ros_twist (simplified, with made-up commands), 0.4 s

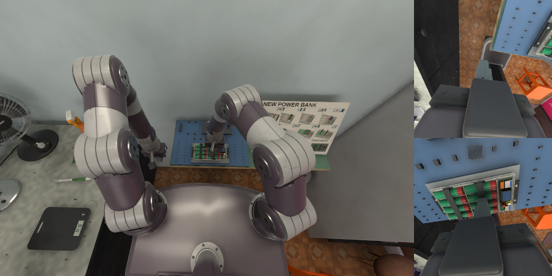R 392 -22 936, 0 0 -100, 0 -100 0, 0. L 314 241 985, 0 0 -100, 1 -100 0, 0. Base. Camera 7 3 1724, 50 1 -86, 3 -100 0

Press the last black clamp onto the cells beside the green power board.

right_twist: {linear: {x: -0.001, y: 0.000, z: -0.011}, angular: {x: 0.00, y: 0.00, z: 0.00}}
right_gripper: {position: 0.000}
left_twist: {linear: {x: -0.003, y: -0.001, z: 0.000}, angular: {x: 0.00, y: 0.00, z: 0.00}}
left_gripper: {position: 0.000}
cmd_vel: {linear: {x: 0.000, y: 0.000}, angular: {z: 0.000}}
